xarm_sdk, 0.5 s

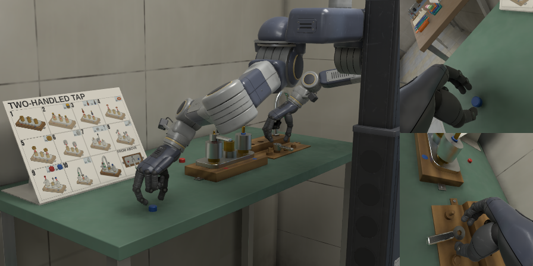R 399 -288 59, 5 0 -100, 63 77 3, 40, tips 15 19 124, 24 75 126, 7 75 126, -10 40 66, -21 39 60. L 301 444 38, 0 0 -100, -24 -97 0, 34, tips 15 -22 124, 24 -71 125, 6 -71 126, -10 -41 66, -22 -39 60. Base. Camera -678 1372 487, 65 -74 -20, -75 -66 0
right.set_servo_cartesian([399.4, -288.3, 58.8, 178.0, 2.4, 140.5])
right.set_gripper_position(358)
right.move_thumb(15.0, 19.1, 124.3)
right.move_index(23.6, 74.6, 125.6)
right.move_middle(6.6, 74.6, 125.6)
right.move_ring(-9.8, 39.9, 66.2)
right.move_little(-20.9, 39.2, 59.6)
left.set_servo_cartesian([300.8, 443.9, 37.5, 179.9, 0.0, -14.2])
left.set_gripper_position(305)
left.move_thumb(15.0, -22.0, 124.0)
left.move_index(23.6, -71.4, 125.3)
left.move_middle(6.4, -71.5, 125.7)
left.move_ring(-9.8, -40.6, 65.9)
left.move_little(-21.6, -39.3, 59.8)
base.move(0.0, 0.0, 0.0)

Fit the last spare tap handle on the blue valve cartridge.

right.set_servo_cartesian([401.3, -286.1, 42.4, 177.4, 3.3, 140.9])
right.set_gripper_position(271)
right.move_thumb(15.0, 24.1, 124.3)
right.move_index(23.6, 68.6, 125.6)
right.move_middle(6.6, 68.6, 125.6)
right.move_ring(-9.8, 40.0, 65.9)
right.move_little(-20.7, 39.3, 59.8)
left.set_gripper_position(304)
left.move_thumb(15.1, -21.8, 124.0)
left.move_index(23.6, -71.2, 125.3)
left.move_middle(6.4, -71.7, 125.8)
left.move_ring(-9.8, -40.6, 66.0)
left.move_little(-21.3, -38.8, 59.5)
